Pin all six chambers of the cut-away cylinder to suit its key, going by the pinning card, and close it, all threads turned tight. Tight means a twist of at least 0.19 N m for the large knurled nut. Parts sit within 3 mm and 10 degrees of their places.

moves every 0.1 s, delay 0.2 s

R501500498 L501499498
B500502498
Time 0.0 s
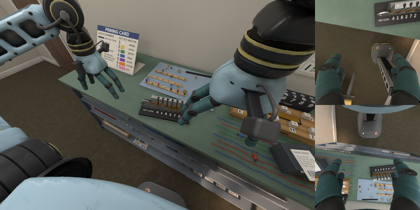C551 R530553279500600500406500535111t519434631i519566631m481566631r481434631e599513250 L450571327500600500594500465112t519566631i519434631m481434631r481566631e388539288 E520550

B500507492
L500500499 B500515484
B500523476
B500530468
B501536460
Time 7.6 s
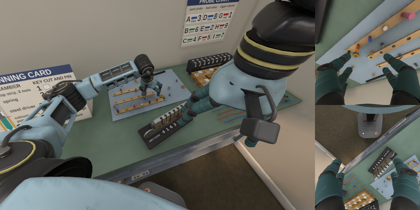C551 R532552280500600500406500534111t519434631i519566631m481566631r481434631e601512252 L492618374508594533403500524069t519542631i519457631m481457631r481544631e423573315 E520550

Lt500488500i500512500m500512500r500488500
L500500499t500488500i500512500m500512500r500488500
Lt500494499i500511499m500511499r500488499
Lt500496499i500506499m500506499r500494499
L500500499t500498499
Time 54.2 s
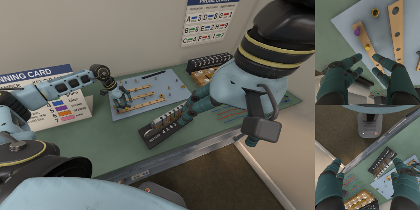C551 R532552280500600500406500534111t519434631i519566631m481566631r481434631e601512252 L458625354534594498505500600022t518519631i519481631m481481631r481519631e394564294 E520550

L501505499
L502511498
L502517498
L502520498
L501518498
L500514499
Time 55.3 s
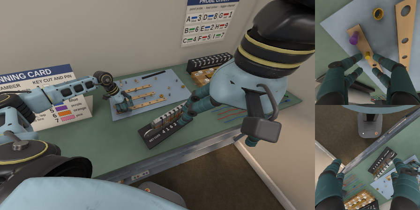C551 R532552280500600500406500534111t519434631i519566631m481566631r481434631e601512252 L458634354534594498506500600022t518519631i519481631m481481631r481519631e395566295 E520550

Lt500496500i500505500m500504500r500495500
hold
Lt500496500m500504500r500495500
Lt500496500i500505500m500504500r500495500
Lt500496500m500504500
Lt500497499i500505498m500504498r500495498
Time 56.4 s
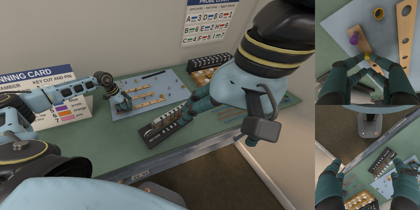C551 R532552280500600500406500534111t519434631i519566631m481566631r481434631e601512252 L458634354534594498506500600007t518511630i519488631m481493628r481506628e395566295 E520550

hold
Lm500501499r500499499
hold
Lt500496499r500498500
L501495499
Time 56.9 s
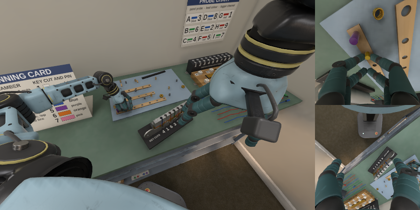C551 R532552280500600500406500534111t519434631i519566631m481566631r481434631e601512252 L458634354534594498505500600008t518513631i519488630m481492629r481507628e395566295 E520550

L501488498
L502478498
L504468498
L513462496t500495498i500507498m500503499r500498499
L528461494500501500500r500497499
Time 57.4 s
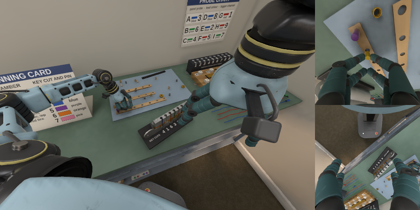C551 R532552280500600500406500534111t519434631i519566631m481566631r481434631e601512252 L458630354534594498505500600008t518512631i519488630m481492629r481506629e394565295 E520550

L544464492500502500500t500494498i500509497m500505499r500495498e515501518
L555469490500503500500t500493497i500511496m500506498r500494497e523507524
L562474489
L565477488500502500500
L566479488500502500500r500495498
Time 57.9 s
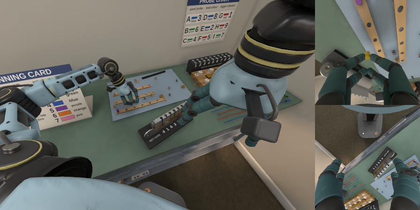C551 R532552280500600500406500534111t519434631i519566631m481566631r481434631e601512252 L470617353534594498507500600007t518512630i519489631m481493629r481506629e398565299 E520550

L566480487500502500500
L566480487500502500500
L566480487500502499500
L567480487501503499500
L567481487
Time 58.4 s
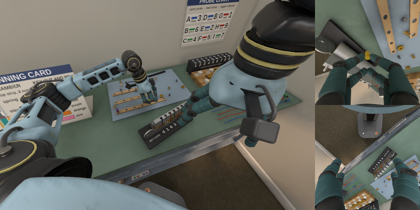C551 R532552280500600500406500534111t519434631i519566631m481566631r481434631e601512252 L495609348533594496510500600007t518511630i519488631m481493629r481506629e413570311 E520550

L566482487501502499500i500512495m500506497r500493497
L564484488500502499500
L558491488500502500500
L550500490
L537508492501501500500
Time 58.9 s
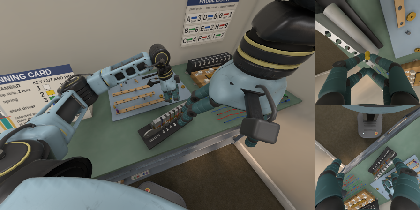C551 R532552280500600500406500534111t519434631i519566631m481566631r481434631e601512252 L524602344534594495513500599007t518512630i519489631m481493629r481505629e434570319 E520550

L523514495501501499500
L510514497
hold
hold
hold
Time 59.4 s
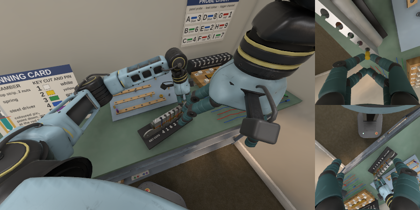C551 R532552280500600500406500534111t519434631i519566631m481566631r481434631e600512252 L536605341533594495515500599007t518512630i519489631m481493629r481505629e446570321 E520550

hold
hold
L501501499
L501503499
L501505499
L500506499
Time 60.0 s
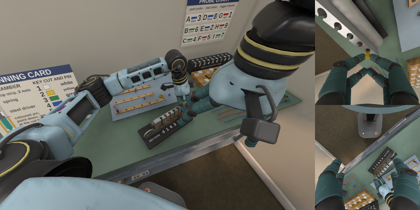C551 R532552280500600500406500534111t519434631i519566631m481566631r481434631e601512252 L536606341534594495515500599007t518512630i519489631m481493629r481505629e446571321 E520550

L500506499
L500506499
hold
hold
hold
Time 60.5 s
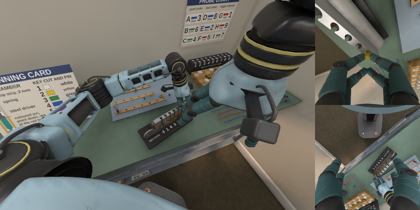C551 R532552280500600500406500534111t519434631i519566631m481566631r481434631e601512252 L536608341534594495515500599007t518512630i519489631m481493629r481505629e447572320 E520550

hold
Lt500496499i500506498m500503499r500497499
L499500499t500499500i500500499m500501500r500501500
Lt500502500i500498500m500498500r500502500
Lt500504500i500496500m500496500r500504500
Lt500507500i500495500m500492501r500508501
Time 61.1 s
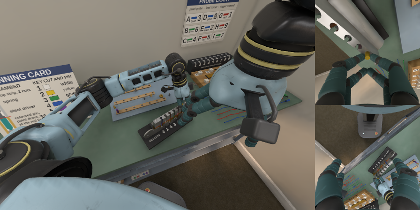C551 R532552280500600500406500534111t519434631i519566631m481566631r481434631e601512252 L536609341534594495515500599009t518512631i519487631m481493629r481507629e446572320 E520550

Li500495500m500492501r500509501
Lt500503500m500493501r500508501
Lm500495501r500505501
Lr500503501
hold
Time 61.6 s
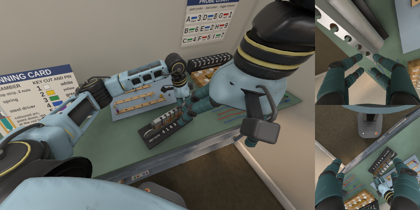C551 R532552280500600500406500534111t519434631i519566631m481566631r481434631e601512252 L536609341534594495515500599021t518519631i519481631m481484630r481516630e446572320 E520550

L500496499
L500489499r500501500
L499484504499498500500
L496482513499494500500
L493488527500489500500
L490500540500485500500
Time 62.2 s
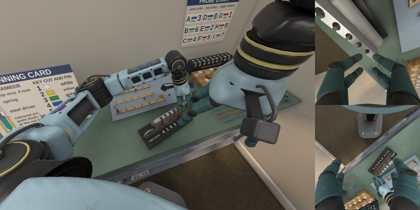C551 R532552280500600500406500534111t519434631i519566631m481566631r481434631e601512252 L536607342534594495515500599022t518519631i519481631m481482631r481519631e447571320 E520550

L488511550500482500500
L487519555500480500500
L486523558501479500500
L485525558501479500500
L484525558501479500500
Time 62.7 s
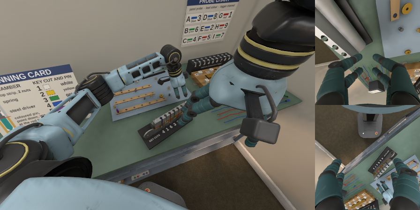C551 R532552280500600500406500534111t519434631i519566631m481566631r481434631e601512252 L532608360534594501493502600022t518519631i519481631m481482631r481519631e448569321 E520550

L485526555501480500500
L486528548502481500500
L489529538502483501500
L492528526502486501500
L495525514
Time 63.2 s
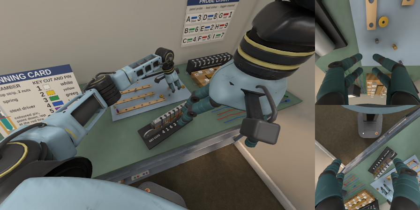C551 R532552280500600500406500534111t519434631i519566631m481566631r481434631e601512251 L527618382533594510466502594022t518519631i519481631m481482631r481519631e455569321 E520550

L498519506501495500500
L499511501
hold
hold
hold
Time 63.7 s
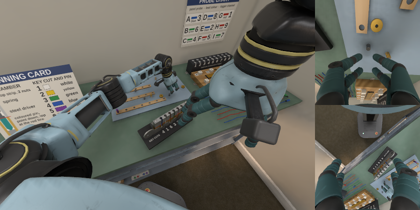C551 R532552280500600500406500534111t519434631i519566631m481566631r481434631e601512251 L525627387531594514457501590022t518519631i519481631m481482631r481519631e460570319 E520550

hold
L499508499501500500500
L499516500
L499521500
L499519500
L499513499
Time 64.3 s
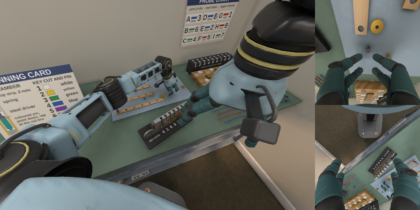C551 R532552280500600500406500534111t519434631i519566631m481566631r481434631e601512251 L525630387531594515457500590022t518519631i519481631m481482631r481519631e461571319 E520550

hold
L499502498
hold
hold
hold
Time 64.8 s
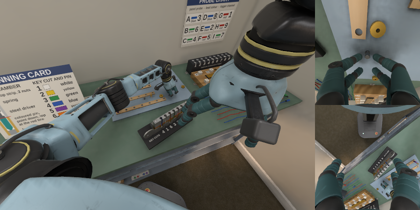C551 R532552280500600500406500534111t519434631i519566631m481566631r481434631e601512251 L525634388531594515457500590022t518519631i519481631m481482631r481519631e463572318 E520550

hold
Lt500496500i500504500m500504500r500495500
hold
Lt500496500i500504500m500504500
Lt500496500i500504500m500504500r500495500
Lt500496500i500504500m500504500
Lt500499500i500503499m500503499r500496499
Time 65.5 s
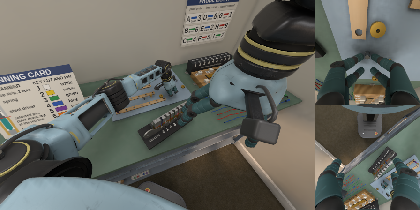C551 R532552280500600500406500534111t519434631i519566631m481566631r481434631e601512251 L525634388531594515457500590014t518515631i519485631m481485631r481514631e462573318 E520550

Lt500495498i500509497m500508497r500491497
Lt500491496i500514494m500513494r500487494
Li500515494m500513494r500487494
Lt500490496
hold
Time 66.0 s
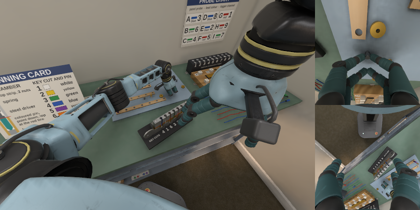C551 R532552280500600500406500534111t519434631i519566631m481566631r481434631e601512251 L525634388531594515457500590007t518512630i519488630m481493628r481506629e462573318 E520550

hold
L500492498t500491497
L500484498
L499473497500498500500
L498465494500496500500
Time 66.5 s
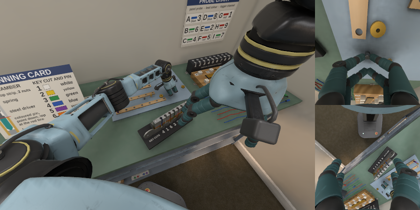C551 R532552280500600500406500534111t519434631i519566631m481566631r481434631e601512251 L525633388531594515457500590007t518511630i519489630m481494628r481505628e462572318 E520550

L494460482500493500500t500493497i500513495m500508497r500493497
L491459469500490500500i500512495m500507497
L487463454500487500500i500511495r500494497
L484468445500485500500t500494497m500506497
L483473439499484500500t500494498i500511496m500505498
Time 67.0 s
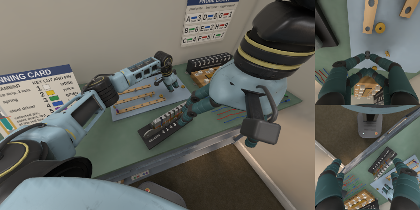C551 R532552280500600500406500534111t519434631i519566631m481566631r481434631e601512251 L524621384530594517451499587007t518511630i519488631m481494628r481506629e453570320 E520550

L482476437499484500500
L482477437499484500500t500493497i500512495m500507497r500493497
L482478437498484500500
L482478437498484500500
L483479437498485500500i500511495m500506497r500494497
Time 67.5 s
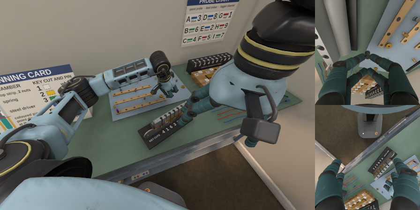C551 R532552280500600500406500534111t519434631i519566631m481566631r481434631e601512252 L517609359525594525432499573007t518512630i519489631m481494629r481506629e434571319 E520550

L483481438499485500500
L484485441499486500500
L485494448499487501500
L488503457499489501500
L492511471499492501500i500512495m500507497r500493497
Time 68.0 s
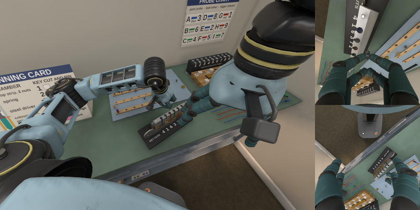C551 R532552280500600500406500534111t519434631i519566631m481566631r481434631e601512252 L510602336520593529418500558007t518511630i519489631m481494629r481506629e426570317 E520550

L496515484499495500500
L498513493499497500500
hold
L500502498499499500500
L500500498
